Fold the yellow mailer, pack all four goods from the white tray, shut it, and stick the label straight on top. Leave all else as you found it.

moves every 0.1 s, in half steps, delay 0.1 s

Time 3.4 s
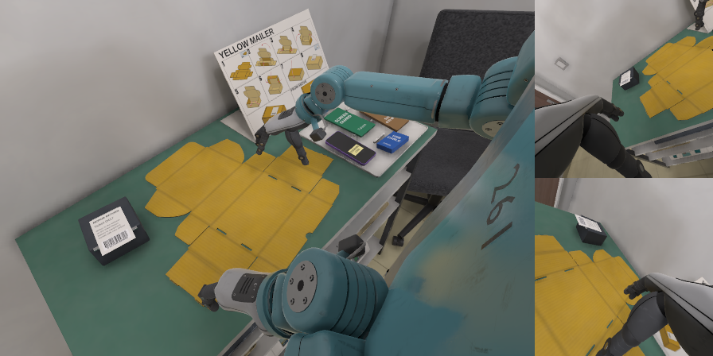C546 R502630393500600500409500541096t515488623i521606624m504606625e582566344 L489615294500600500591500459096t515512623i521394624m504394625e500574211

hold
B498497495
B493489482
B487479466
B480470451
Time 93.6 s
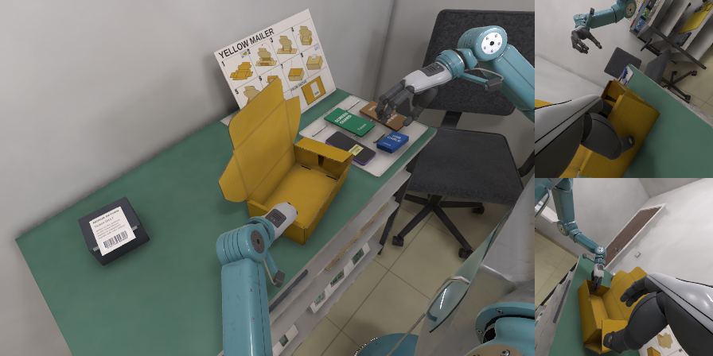C546 R568614401461591487413459473060t515509624i521584626m504584625e662619396 L499659360494591540436527428004t516460622i521442624m505442622e495629256

R477500477 L477504477 B500484500
R475500478 L478504476 B500485500
R476502480 L477504477 B500485500
R480500478 L477504477 B500485500
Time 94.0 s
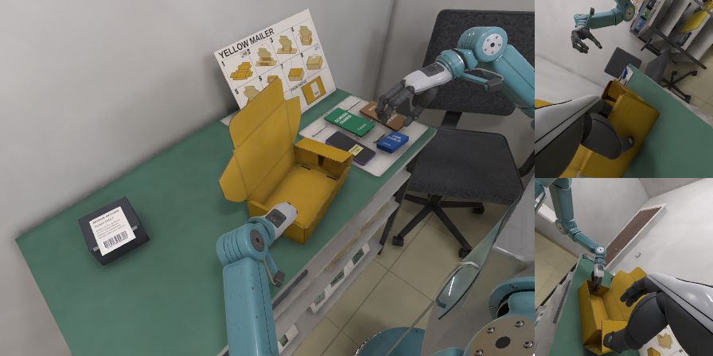C546 R568614401461591487413459473060t515509624i521584626m504584625e664620402 L499659360494592540436527428004t516460622i521442624m505442622e499627257

R480500478 L478504479 B500485500
R478500479 L478504479 B500485500
R479500480 L481504479 B500486500
R480500482 L481504479t500483493i499513494 B500487500
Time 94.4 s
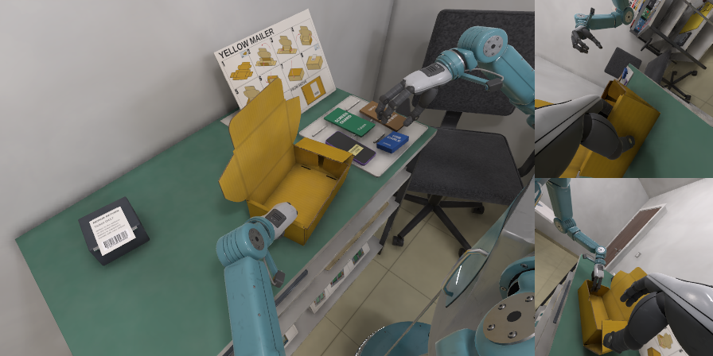C546 R568614401461591487413459473060t515509624i521584626m504584625e665621408 L499659361494592540436527428004t516460622i521442624m505442622e503626258

R480500482 L482504481 B500487500
R482500481 L480504482 B500487500
R484500484 L483504483 B500488500
R484500484 L484504484 B500489500
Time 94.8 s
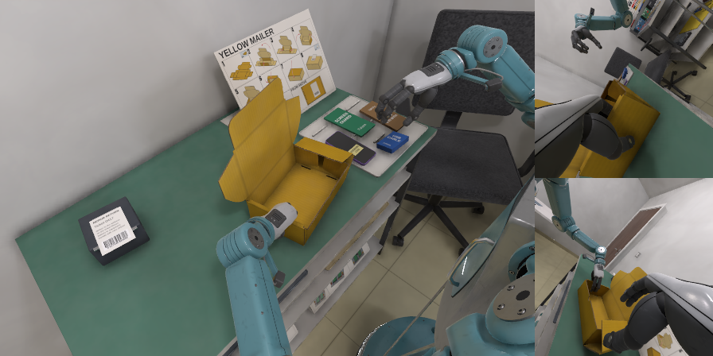C546 R569614401461591487413459473060t515509624i521584626m504584625e665622412 L499659361494592540436527428004t516460622i521441624m505442622e506625259

R484500484 L484504484 B500489500
R484500487 L485504486 B500490500
R486500487 L486504487 B500491500
R486500487 L488504489 B500491500
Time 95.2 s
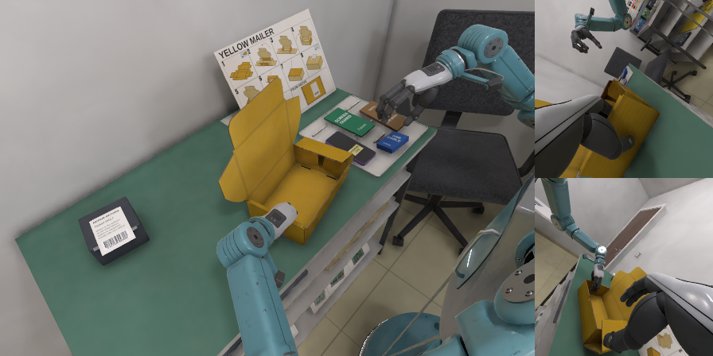C546 R569614401461591487413459473060t515509624i521584626m504584625e665623415 L499659361494592540436527428004t516460622i521441624m505442622e508624260

R486500487 L488504489 B500492500
R489500491 L489504491 B500493500
R490500490 L490504490 B500493500
R492500491 L492504491 B500494500
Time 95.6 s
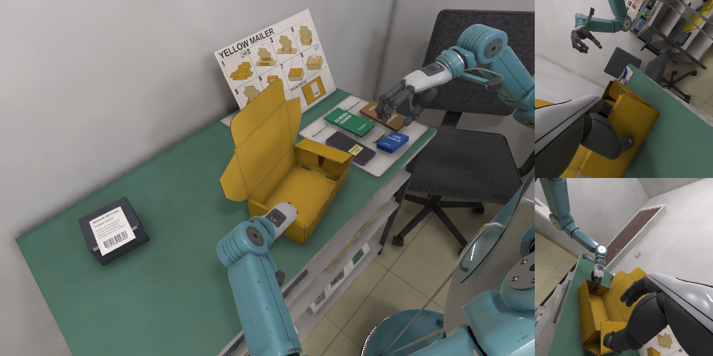C546 R568614401461591487413459473060t515509624i521584626m504584625e664624418 L499659361494592540436527428004t516460622i521441624m505442622e511623261

R492500496 L494504495 B500495500
R491500494 L494504495 B500495500
R494500495 L494504495 B500496500
R498500497 L496504498 B500497500
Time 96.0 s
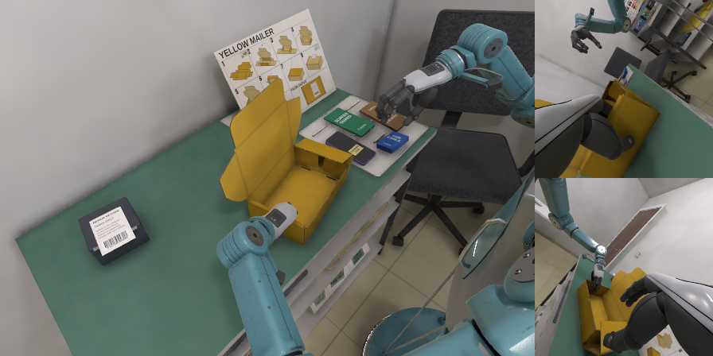C546 R568614401461591487413459473060t515509624i521584626m504584625e664624420 L499659361494592540436527428004t516460622i521441624m505442622e512622261

R498500497 L497504499
R496500498 L499504498 B500499500
hold
hold
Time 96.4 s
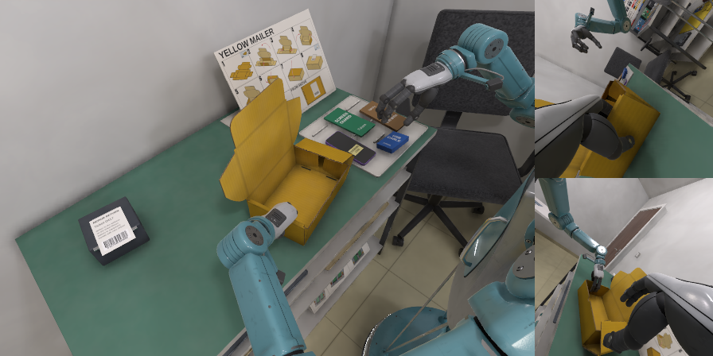C546 R568614401461591487413459473060t515509624i521584626m504584625e663624420 L499659361494592540436527428004t516460622i521441624m505442622e513622262

hold
R472528529499482516500t500498500i501503500m500502500 L500500500500500500500
R443556559497464531500t500492500i501509500m500508500e483528475
R434568573496458537500t500490500i500511500m500510500e451532475
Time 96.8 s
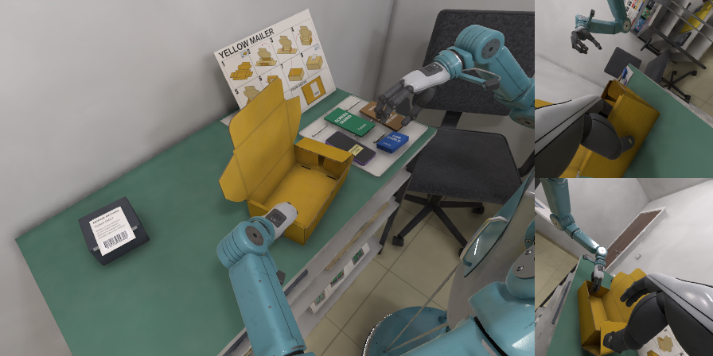C546 R566616403458589485416455468061t515509624i521584626m504585625e663625419 L499659361494592539436527428004t516460622i521441624m505442622e513622262

R434566570498458536500t500492500m500508500e423522483
R437564556498462533500
R441564541499466530500
R442570525500470524500
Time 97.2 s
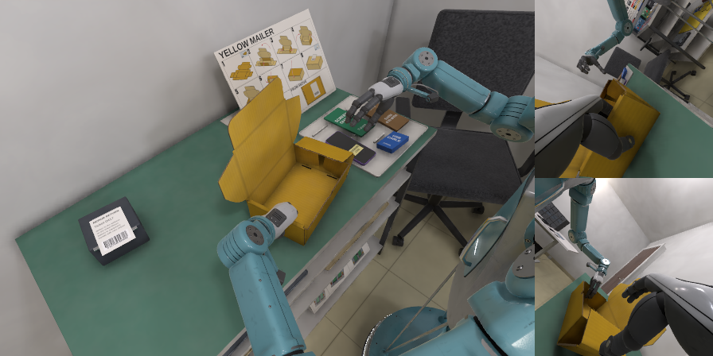C546 R550631417442574464448433447082t515499625i521595626m504595625e643630415 L500659361494592539436527428004t516460622i521441624m505442622e512622262

R437580504500480517500
R439582486501492509500
R454564479
R468538478508500494500i500501500
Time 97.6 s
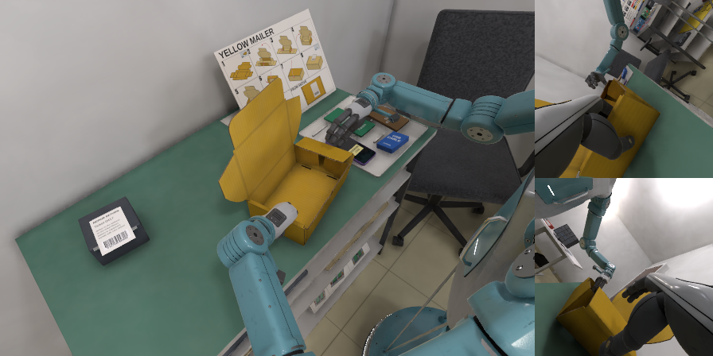C546 R537646417439566456463427442082t515498625i521595626m504595625e627627412 L499659361494592539436527428004t516460622i521441624m505442622e512622261

R477514477521500485500t501506501i500498500m500498500
R482500474532502480500t501500500i500501500m500499500 Lt500487495i499510497m500510494
R485496474537502477500t500503500i500497500m500497500 Lt500489496i500508497m500509495
R485498474536500478500i500497500m500495500 Lt499490497i500507498m500508496
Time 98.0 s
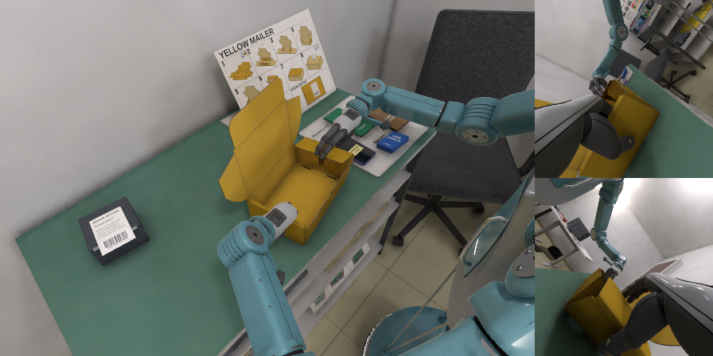C546 R532650412447579468456443431079t515500625i521595626m504594625e627627412 L500659361494592539436527428004t516460622i521441624m505442622e512622261

R482498474536500478500t500498500
R483500475532500480500i500497500m500495500
R485500479522500487500i500497500 Lt500487495i499509496m500510494
R487498482512500492500t500499500i500497500m500496500 Lt500490496i499508497m500508495
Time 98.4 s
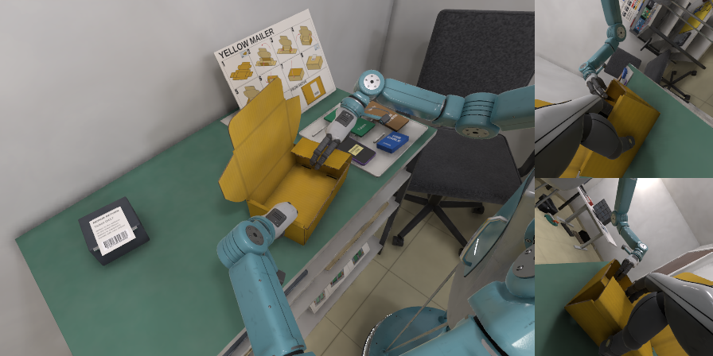C546 R529650407461591490449469420076t515498625i521591626m504588625e624624414 L499659361494592539436527428004t516460623i521441625m505441623e513622261

R491498484t500499500i500497500
R493498490i500497500m499500500 Lt500487495i500509496m500510494
R498500497500500500500i500497500 Lt499490496i500507497m500508495
Rt500512501i500495500m500496499
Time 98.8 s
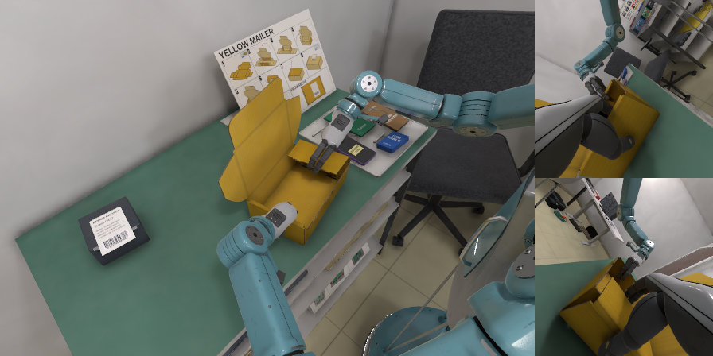C546 R528650405463593493448473419076t515496624i521587626m504587626e623624414 L499659361494592539436527428004t516460622i521441624m504441622e513622261

Rt501526501i500487499m501491498
Rt502537499i500480498m501487498
R500500500497500502500t501520500i500489499m500493499 Lt500488496i499508497m500509495
R500496500492500506500t500501500i500501500m499501500 Lt500485494i499510496m500510494
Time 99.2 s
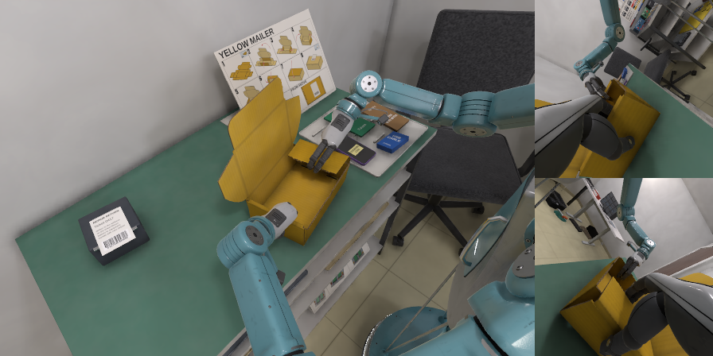C546 R528650405463593494448474419065t515502625i521581625m505583625e623624414 L499659361494592539436527428005t516461622i521441624m504442622e512622261

R502490503485500510500t500498499 Lt501482493i499512496m501511494
R503486505480498514500t500498500i500503500m500502500 Lt501480492
R505488507479498512500t500501500i500500501m500500501 Lt501479492i500514495m501513493
R503492505484500509500i500501500m500501500
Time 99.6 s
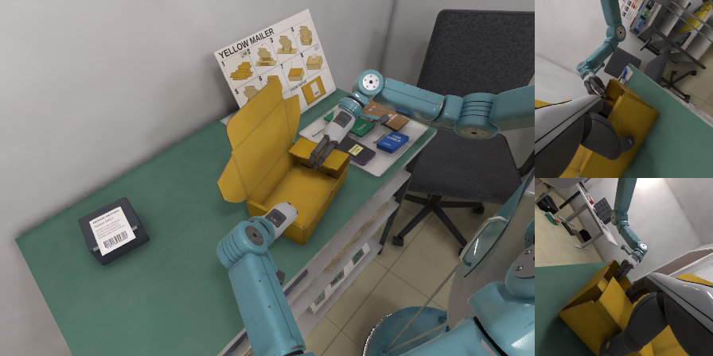C546 R528648406457589483451461422073t514497624i521584625m504585625e624625413 L499659361494592539436527428004t516460622i521441624m505442622e513622261

R501498504492500506500t501504501
R501502504493500505500t501509501i500496499m500497499
R502502503495500503500t501519501i500489499m500494499
Rt501531500i500482498m500490499
